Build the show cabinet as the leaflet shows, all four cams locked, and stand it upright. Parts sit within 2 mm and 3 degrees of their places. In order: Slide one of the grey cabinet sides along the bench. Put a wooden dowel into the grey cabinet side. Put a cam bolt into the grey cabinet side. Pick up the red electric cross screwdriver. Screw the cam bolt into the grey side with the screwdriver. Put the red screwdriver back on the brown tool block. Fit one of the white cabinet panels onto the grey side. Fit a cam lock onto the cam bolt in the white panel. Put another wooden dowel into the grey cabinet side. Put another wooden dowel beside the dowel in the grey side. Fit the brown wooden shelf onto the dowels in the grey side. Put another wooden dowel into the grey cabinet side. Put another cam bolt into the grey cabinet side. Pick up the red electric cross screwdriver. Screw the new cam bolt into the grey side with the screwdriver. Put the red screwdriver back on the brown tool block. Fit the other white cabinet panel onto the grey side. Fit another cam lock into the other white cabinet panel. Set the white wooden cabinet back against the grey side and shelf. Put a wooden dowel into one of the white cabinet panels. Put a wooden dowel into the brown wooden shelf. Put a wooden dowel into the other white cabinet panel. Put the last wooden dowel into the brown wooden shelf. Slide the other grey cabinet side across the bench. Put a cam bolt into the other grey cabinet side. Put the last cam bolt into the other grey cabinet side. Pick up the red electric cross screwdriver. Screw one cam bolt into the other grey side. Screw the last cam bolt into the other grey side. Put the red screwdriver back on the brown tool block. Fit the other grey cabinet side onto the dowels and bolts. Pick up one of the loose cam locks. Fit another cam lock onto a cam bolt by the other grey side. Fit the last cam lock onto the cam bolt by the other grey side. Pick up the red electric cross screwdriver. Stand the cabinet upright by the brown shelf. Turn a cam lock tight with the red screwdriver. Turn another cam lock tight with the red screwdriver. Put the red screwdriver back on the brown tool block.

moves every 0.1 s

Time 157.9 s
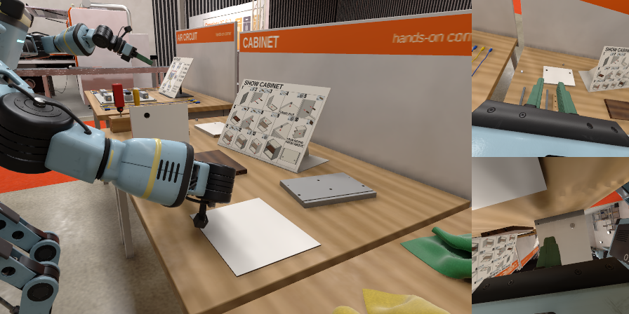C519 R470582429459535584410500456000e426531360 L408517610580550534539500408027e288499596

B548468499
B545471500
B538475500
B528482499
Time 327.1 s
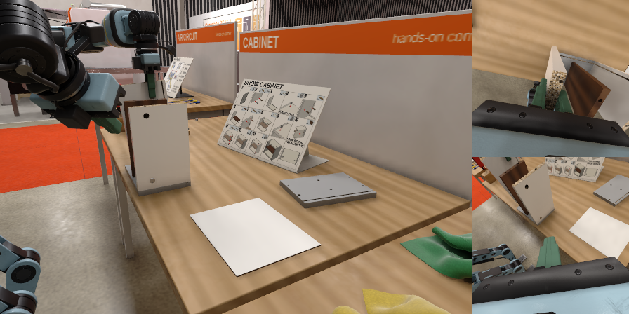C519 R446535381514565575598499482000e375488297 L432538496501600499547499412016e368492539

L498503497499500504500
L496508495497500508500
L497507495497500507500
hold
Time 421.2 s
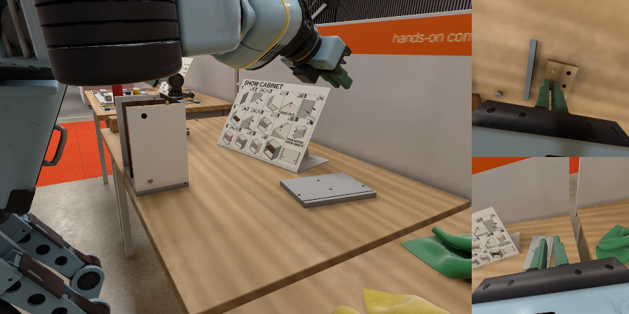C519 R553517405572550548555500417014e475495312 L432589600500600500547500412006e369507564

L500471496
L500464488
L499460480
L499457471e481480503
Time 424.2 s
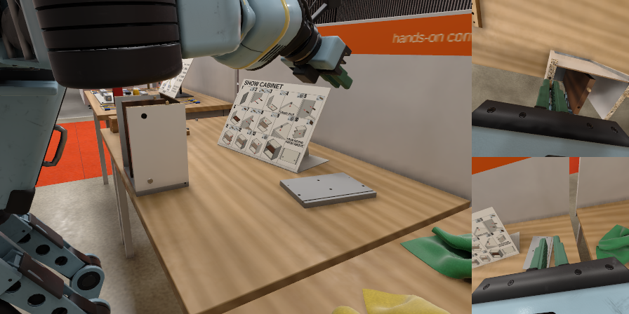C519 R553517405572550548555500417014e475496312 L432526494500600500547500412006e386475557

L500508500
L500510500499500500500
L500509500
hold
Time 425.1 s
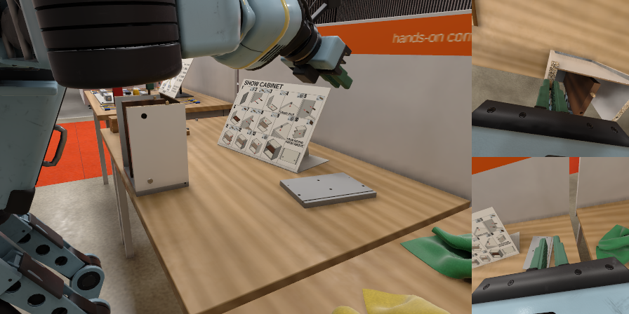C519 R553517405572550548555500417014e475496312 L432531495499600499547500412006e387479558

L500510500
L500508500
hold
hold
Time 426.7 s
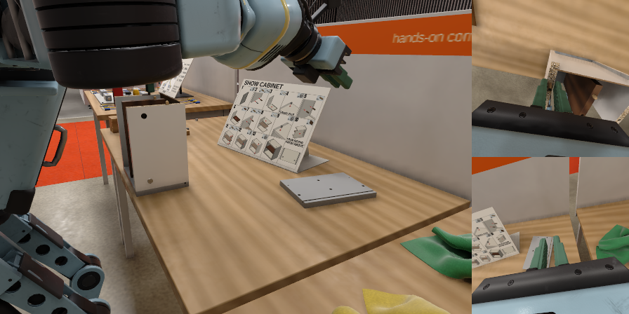C519 R553517405572550548555500417014e475496312 L432533495499600499547500412014e387479558

L498487499
L498490499
hold
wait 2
L500500500500500500486
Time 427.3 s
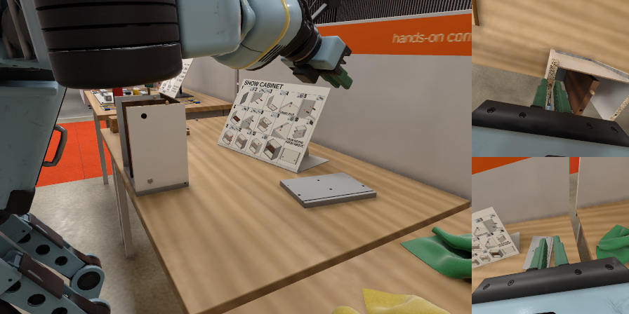C519 R553517405572550548555500417014e475496312 L431530494499600499547500412014e387477558

hold
hold
hold
L500504500
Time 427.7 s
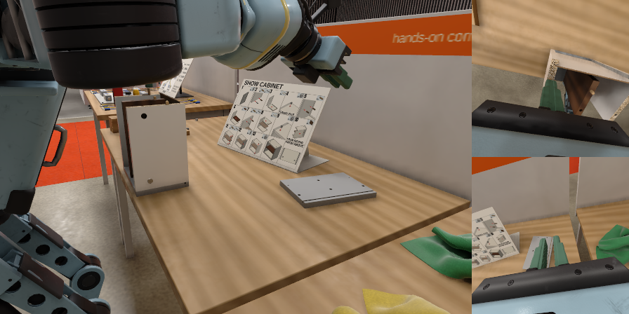C519 R553517405572550548555500417014e475496312 L431530494499600499547500412000e387477558

L500512500
L500518500
L499525500
L499524500
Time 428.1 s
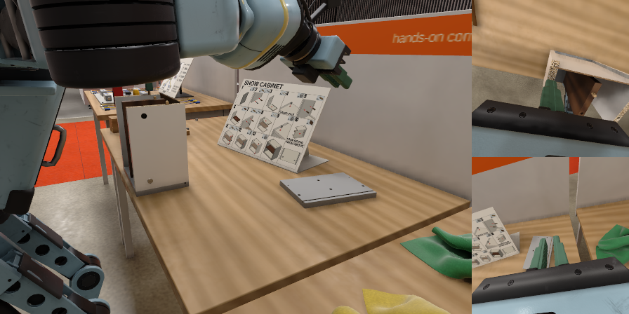C519 R553517404572550548555500417014e475496312 L431533494500600500547499412000e387479558

L499521500
hold
hold
L499513500
L499507501
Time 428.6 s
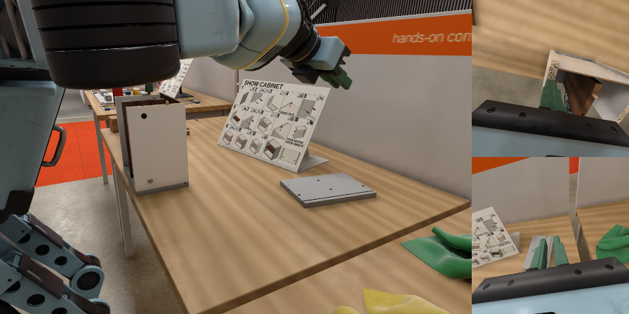C519 R553517404572550548555500417014e475496312 L431533494500600499547499412000e387479558

L499494501e499493499
L499481500
L500475500
L500481500
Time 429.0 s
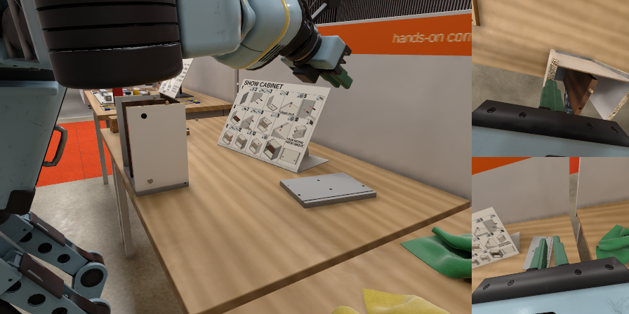C519 R553517405572550548555500417014e475496312 L431527494500600499547500412000e386476558

L500490500
hold
hold
hold
B500502500
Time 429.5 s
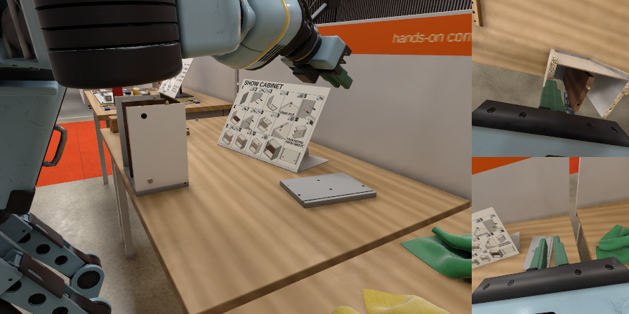C519 R553517405572550548555500417014e475496312 L431524494499600499547500412000e386474557

B502509500
B504517500
B505524500
B506528500
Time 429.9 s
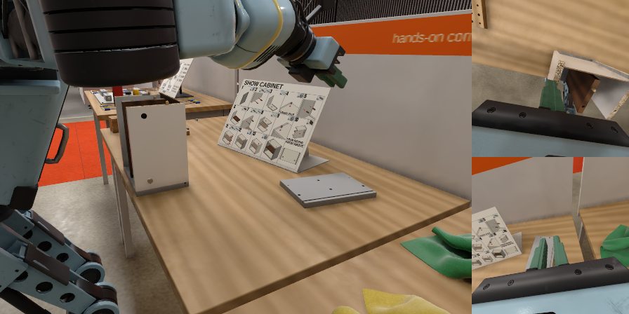C519 R552517411572550548555500417014e473496318 L429524500499600499547500412000e384474564

B506529500
B505525501
B504518501
B502509500
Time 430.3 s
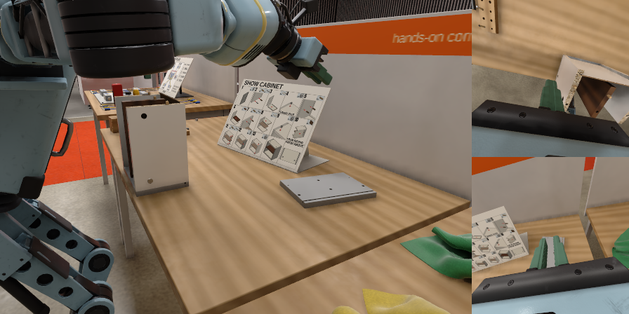C519 R548517422572550548555499417014e471496329 L426525512499600499547499412000e381474574

hold
hold
hold
hold
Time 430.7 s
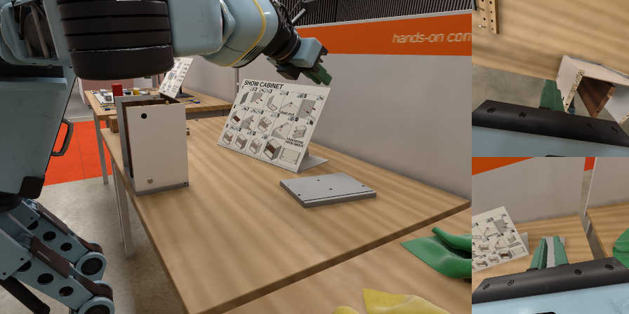C519 R548517422572550548555500417014e470496329 L426524511499600499547500412000e381474575

hold
hold
hold
L501504506499500499520
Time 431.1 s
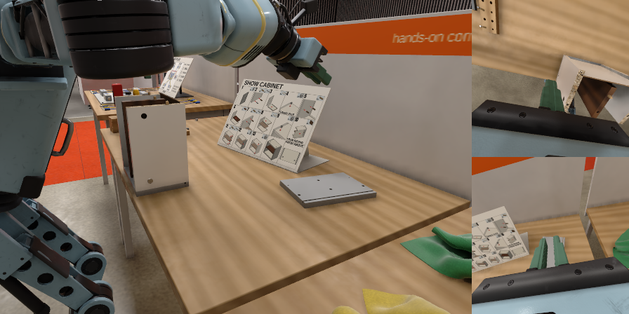C519 R548517422572550548555500417014e470496329 L426525511499600499547500412000e381474575

L503510515497500499500
L505519529495500498500
L507525540493501497500
L508529546493500496500
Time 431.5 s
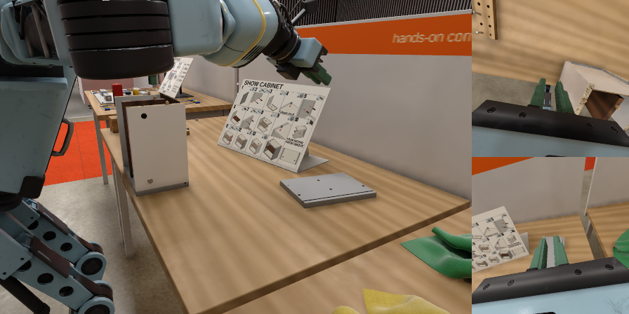C519 R548517422572550548555500417014e470496329 L428532523502600492547492412020e370483580

L508530547495500496500
L509530548496500496500
L509530549497499497500
L509531549499499497500e480511502
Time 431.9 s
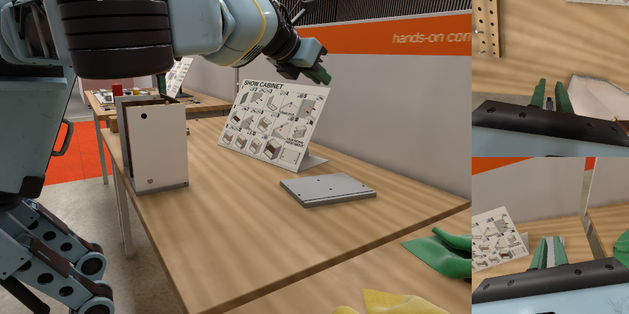C519 R548517422572550548555500417014e470496329 L431543541507599486546484413020e356492583

L509531550500499497500e485508501
L508530550501499498500
L508530550502499499500
L508531550504499500500
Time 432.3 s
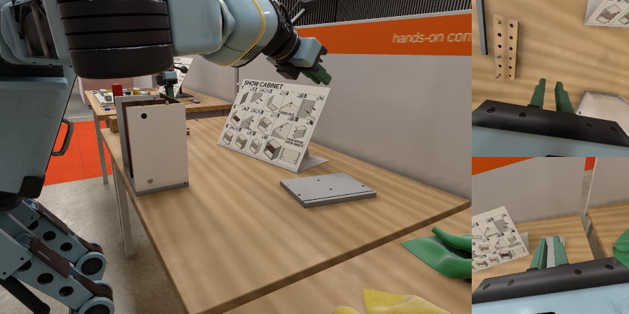C519 R548517422572550548555500417014e470496329 L434558565511598486547483413020e352496583

L508531550505499501500
L508530550505500503500
L508530551506500504500e522507498
L508530549506500505500e526507497
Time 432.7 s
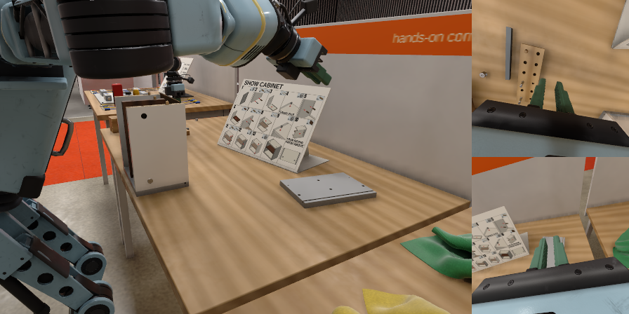C519 R548517422572550548555500417014e470496329 L437570585507599492548489413020e358500582

L507527545506500505500e528509496
L506521534505501504500e523508495
L504512522503501503500
L503505510502500501500
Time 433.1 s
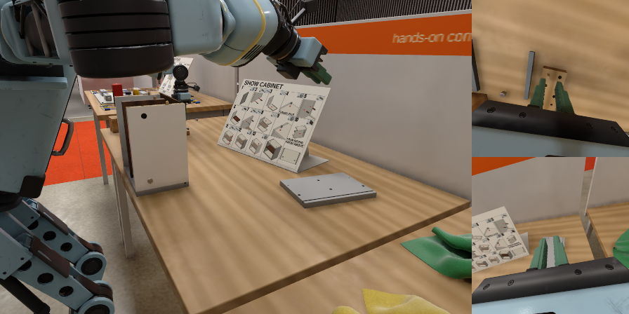C519 R548517422572550548555500417014e470495329 L438581603500600499547499412020e368503581

hold
hold
hold
hold
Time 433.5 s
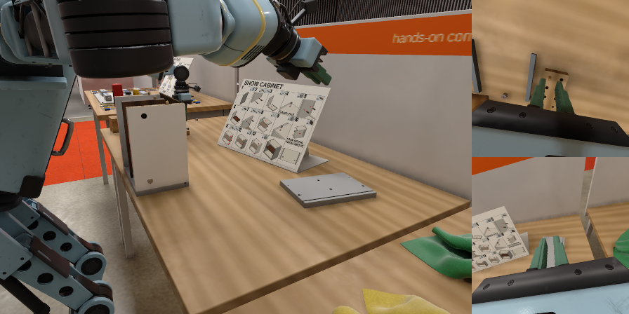C519 R548517422572550548555500417014e470495329 L439581604500600500547500412020e368504581

L500510500
L500519501
L501521501
L501517500
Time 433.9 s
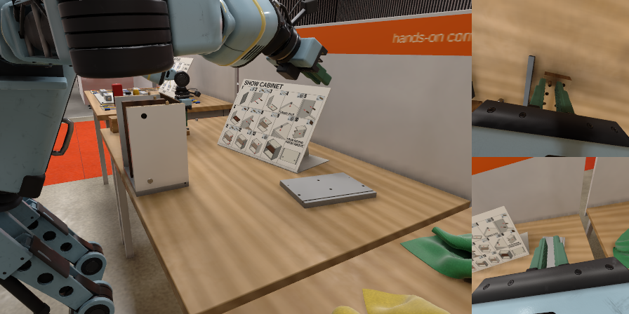C519 R548517422572550548555500417014e470495329 L439588604500600500547500412020e370507580

L500510500
hold
hold
L500501500
L500502500
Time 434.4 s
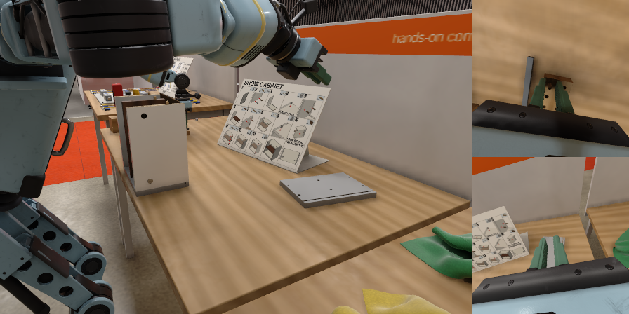C519 R548517422572550548555500417014e470495329 L439590604500600500547500412020e370508580

hold
hold
hold
L500500500500500500480
hold
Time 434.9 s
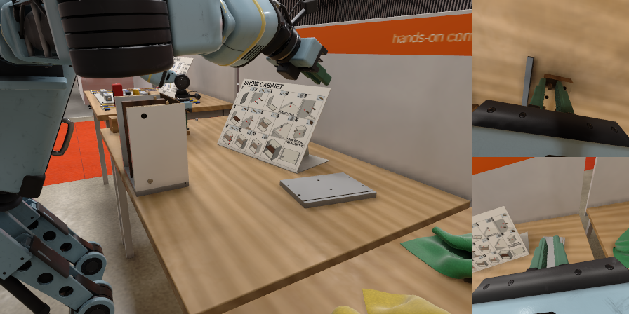C519 R548517422572550548555500417014e470495329 L439591604500600500547500412013e371508579

hold
hold
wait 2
L500495500
L500489499
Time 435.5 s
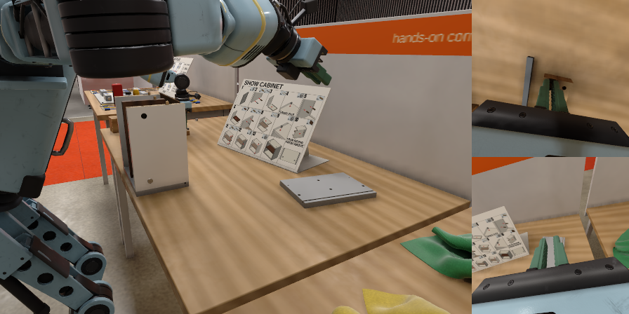C519 R548517422572550548555500417014e470495329 L439591604500600500547500412006e370508580

L500479498
L500472496
L501465487498500498500
L502461477497500497500e485482505
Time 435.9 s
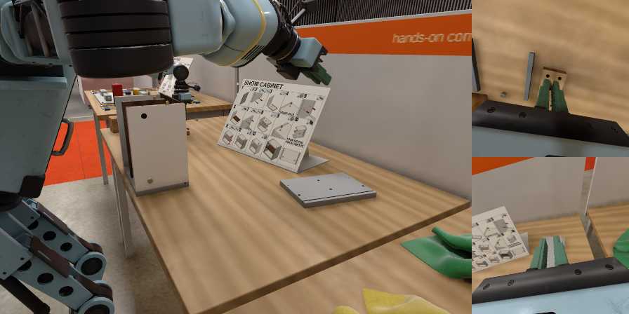C519 R548517422572550548555500417014e470495329 L439579601501600499547499412006e366503581

L502459468496499496500e483481504
L502459462495499496500
L503461457495499496500
L502467453494500496500
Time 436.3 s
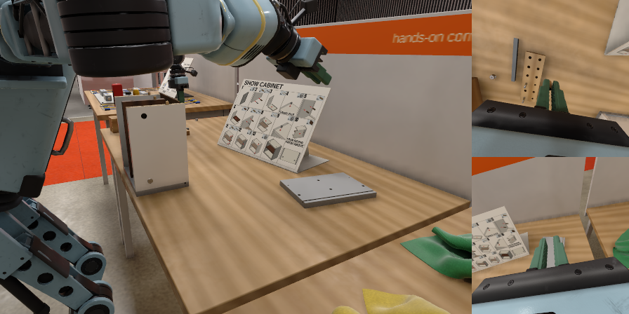C519 R548517422572550548555500417014e470495329 L440563588507600494548492413006e360496582

L503469450494500496500
L503472448494500497500
L503474447495501498500e502490500
L503475446495501498500e508489499
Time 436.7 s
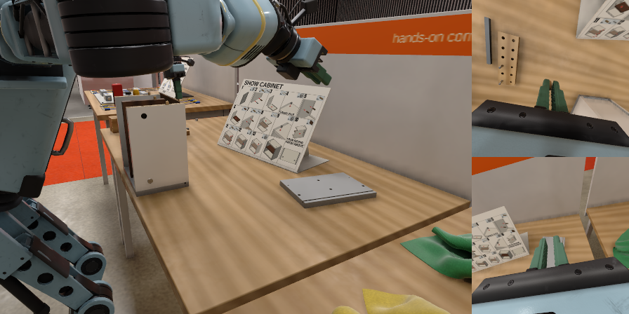C519 R548517422572550548555500417014e470495329 L442549564513598486547482414006e358493582

L502475446496501499500e513491498
L502475447496501500500e517490497
L502476447497501501500
L502476447498501501500
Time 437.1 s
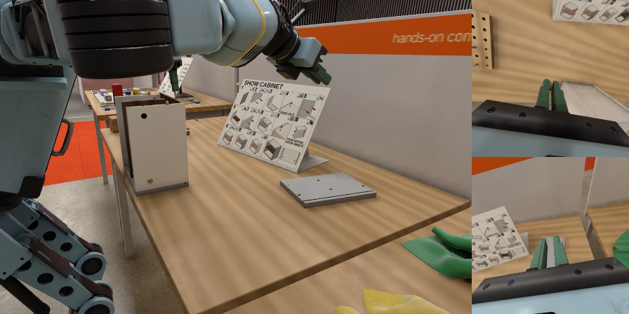C519 R548517422572550548555500417014e470496329 L443538541513597481546477414006e365489581

L502476447499501502500
L502476448500501502500e533482489
L502476448501502502500e536478485
L501476448502501503500
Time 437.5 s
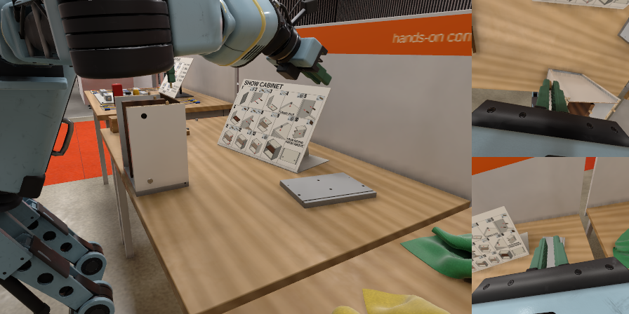C519 R548517422572550548555500417014e470496329 L444529521511598481546478414006e379481577

L501477448503501504500
L501478448504501503500
L502482448505500503500
L502487448506499503500e540473460
